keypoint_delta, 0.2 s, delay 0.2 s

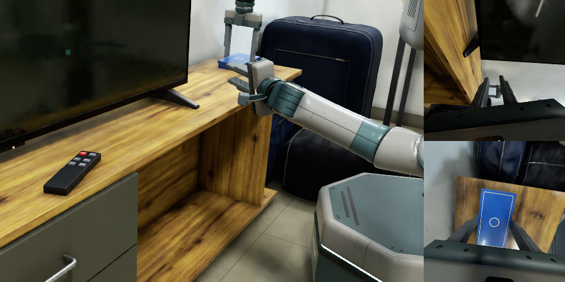R 128 422 1926, -1 100 2, 88 2 -47, 91. L 77 339 1354, -46 0 89, -19 -98 -9, 30. Base. Camera 453, 2 37 93, 100 -6 0

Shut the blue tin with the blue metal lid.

R498506503513502490496497499 L500500500500500500500500500 B500500500
